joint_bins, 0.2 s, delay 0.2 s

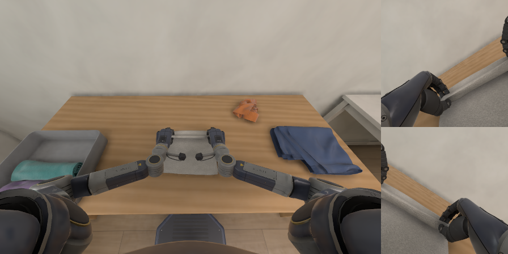R joints 60 46 -123 105 -37 -58 98, 504 -104 837, 55 10 -83, 83 -1 56, 5, tips 16 39 123, 21 58 126, 4 60 126, -13 54 122, -28 55 109. L joints 58 47 -123 105 -36 -59 99, 505 102 837, 55 -10 -83, -83 -1 -56, 10, tips 15 -34 124, 21 -59 126, 4 -58 126, -13 -54 122, -28 -56 109. Torso joints 569. Base. Head 0 52. Camera 108 0 1424, 62 0 -79, 0 -100 0

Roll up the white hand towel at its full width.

119 138 140 131 165 124 112 14 127 121 130 128 133 129 128 131 129 128 132 128 128 132 128 120 138 140 131 165 125 114 29 128 128 128 128 128 128 128 128 128 128 128 128 128 128 128 128 128 128 128 128 128
